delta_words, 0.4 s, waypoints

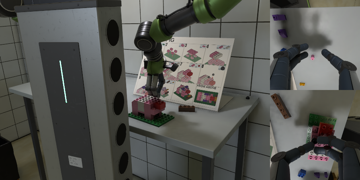R 64 313 876, -1 100 -4, -47 -4 -88, 1, tips 0 -10 130, 12 13 132, -12 4 128. L -226 302 1101, 0 100 0, -71 0 71, 32, tips 0 25 146, 12 -24 147, -12 -24 147. Base. Camera 1138, -2 31 95, 100 6 0

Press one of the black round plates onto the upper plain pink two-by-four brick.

R down 4 close 1t500506497i500490494m500500500 L right 0t500500500i500500501m500500500
